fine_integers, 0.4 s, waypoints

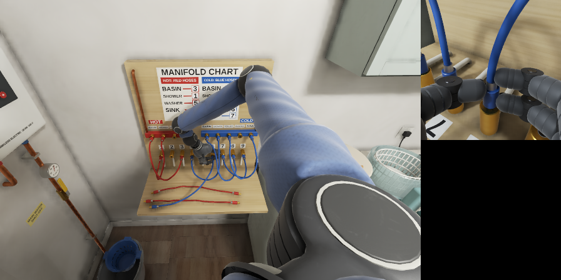R 692 -743 159, -15 -53 -83, 64 59 -49, 8, tips 0 -16 159, 15 12 160, -15 17 161. Base. Head -48 37. Camera 115 -74 977, 53 -59 -60, -74 -67 0
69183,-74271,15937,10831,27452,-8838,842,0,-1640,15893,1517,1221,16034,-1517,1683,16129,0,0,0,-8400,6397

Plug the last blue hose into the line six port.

70139,-75271,16098,10920,27699,-8811,0,0,-147,14980,1517,-29,15340,-1517,324,15385,4,-1,-1,-8396,6398
